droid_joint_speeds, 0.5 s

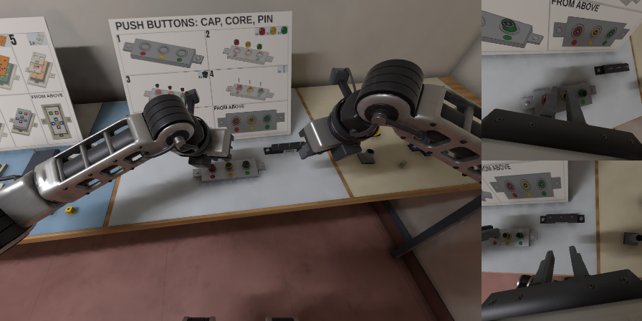R joints 51 46 -54 124 -127 92 44, 435 -150 98, 39 14 -91, 34 -94 0, 30. L joints 46 29 -58 112 -140 82 54, 465 48 47, 42 -27 -86, -23 -95 19, 17. Torso joints 378. Base. Head 0 50. Camera 117 0 445, 64 0 -77, 0 -100 0

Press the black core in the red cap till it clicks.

[0.00, 0.00, 0.00, 0.00, 0.00, -0.01, 0.00, 0.73, -0.12, 0.19, 0.04, 0.06, 0.02, -0.14, -0.08, 0.84, 0.001, 0.000, 0.000, 0.000, 0.00, 0.00]
